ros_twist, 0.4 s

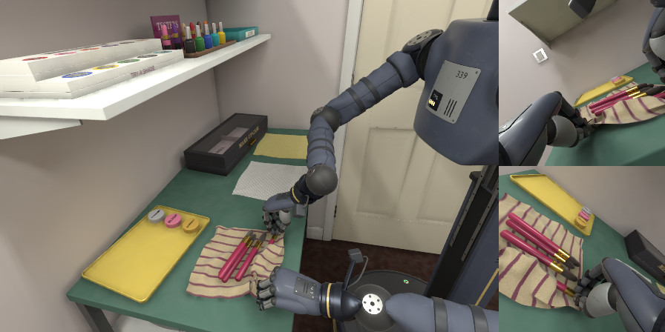R 511 59 482, 3 -1 -100, 90 -43 4, 0, tips 16 40 123, 21 54 125, 4 55 125, -13 50 121, -28 52 110. L 538 251 487, 58 -31 -75, -77 11 -63, 0, tips 14 -41 125, 21 -46 124, 4 -48 126, -13 -47 122, -27 -49 109. Base. Camera 524 623 1021, 8 -86 -50, -100 -6 -6

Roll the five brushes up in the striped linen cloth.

right_twist: {linear: {x: -0.004, y: -0.009, z: 0.002}, angular: {x: 0.00, y: 0.00, z: 0.00}}
right_gripper: {position: 0.000}
right_thumb: {thumb_x: 0.000, thumb_y: 0.000, thumb_z: 0.000}
right_index: {index_x: 0.000, index_y: 0.000, index_z: 0.000}
right_middle: {middle_x: 0.000, middle_y: 0.000, middle_z: 0.000}
right_ring: {ring_x: 0.000, ring_y: 0.000, ring_z: 0.000}
right_little: {little_x: 0.000, little_y: 0.000, little_z: 0.000}
left_twist: {linear: {x: 0.000, y: 0.000, z: 0.000}, angular: {x: 0.00, y: 0.00, z: 0.00}}
left_gripper: {position: 0.000}
left_thumb: {thumb_x: 0.000, thumb_y: 0.000, thumb_z: 0.000}
left_index: {index_x: 0.000, index_y: 0.000, index_z: 0.000}
left_middle: {middle_x: 0.000, middle_y: 0.000, middle_z: 0.000}
left_ring: {ring_x: 0.000, ring_y: 0.000, ring_z: 0.000}
left_little: {little_x: 0.000, little_y: 0.000, little_z: 0.000}
cmd_vel: {linear: {x: 0.000, y: 0.000}, angular: {z: 0.000}}
